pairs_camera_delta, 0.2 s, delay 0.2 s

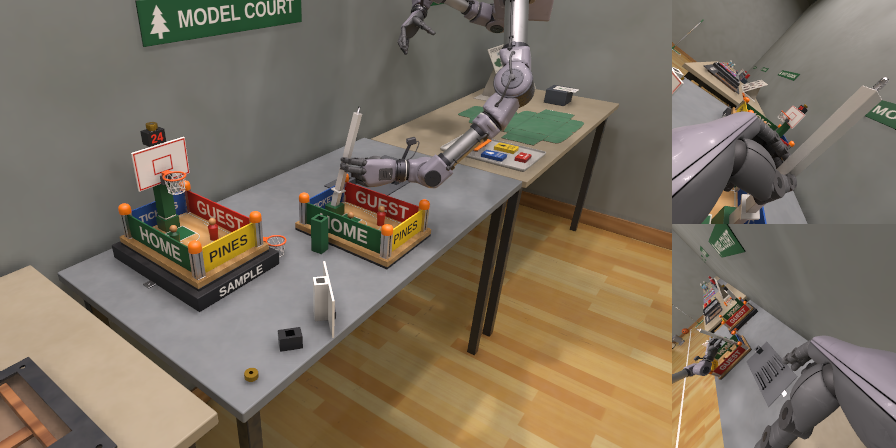R 315 -704 1966, 33 82 -47, -90 42 11, 96, tips 15 -12 123, 26 105 124, 5 106 125, -16 106 122, -40 102 103. L 33 -177 1454, -81 -22 55, 59 -26 76, 12, tips 14 -33 124, 22 -60 125, 5 -60 125, -12 -43 56, -28 -40 51. Base. Camera 753, 1 -87 -49

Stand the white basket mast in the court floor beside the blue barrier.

R: position x=+0 y=+0 z=+0 thumb thumb_x=+0 thumb_y=+0 thumb_z=+0 index index_x=+0 index_y=+0 index_z=+0 ring ring_x=+0 ring_y=+0 ring_z=+0 | L: position x=-10 y=+2 z=+0 rotation rx=+0.5 ry=+1.6 rz=-2.9 grip=-12 thumb thumb_x=+4 thumb_y=-25 thumb_z=-10 index index_x=-1 index_y=+12 index_z=-5 middle middle_x=+0 middle_y=+11 middle_z=-5 ring ring_x=+0 ring_y=+0 ring_z=+0 little little_x=+0 little_y=+1 little_z=+0 | base forward=+0 left=+0 turn_left=+0.0
